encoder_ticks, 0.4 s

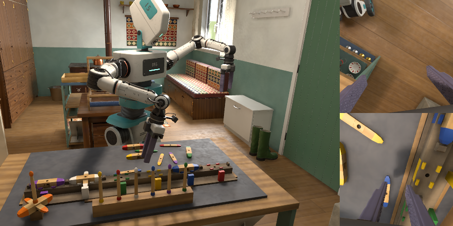R joints 92 58 -105 84 84 -90 152, 464 -445 93, -15 -23 -96, 82 -57 1, 40. L joints -31 122 28 95 117 -82 19, 440 419 258, 0 0 -100, 0 100 0, 128. Torso joints 368. Base. Camera 1126 -1214 630, -55 78 -31, 81 58 3
3090,2706,851,3002,3006,1023,3774,40,1700,3433,2370,3131,3374,1117,2266,128,368,0,0,2048

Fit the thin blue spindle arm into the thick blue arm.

3059,2762,828,3076,2955,1025,3792,40,1700,3433,2370,3131,3374,1117,2267,128,368,0,0,2048
